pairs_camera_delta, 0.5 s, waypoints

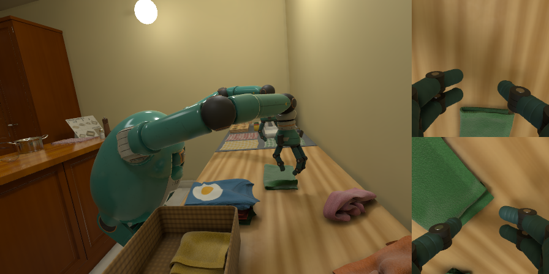R 302 115 802, 13 98 16, 57 6 -82, 40, tips 0 -29 145, 12 28 146, -12 28 147. L 334 4 1146, 12 98 18, 97 -7 -25, 37, tips 0 28 145, 12 -26 146, -12 -26 146. Base. Camera 1156, -12 -98 -18

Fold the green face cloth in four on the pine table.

R: position x=-22 y=-7 z=+6 rotation rx=-3.7 ry=-40.2 rz=-7.0 grip=-1 thumb thumb_x=+0 thumb_y=-1 thumb_z=-1 index index_x=+0 index_y=+0 index_z=+0 middle middle_x=+0 middle_y=+0 middle_z=+0 | L: position x=+0 y=+0 z=+0 grip=+1 thumb thumb_x=+0 thumb_y=+0 thumb_z=+0 index index_x=+0 index_y=+0 index_z=+0 middle middle_x=+0 middle_y=+0 middle_z=+0 | base forward=+0 left=+0 turn_left=+0.0
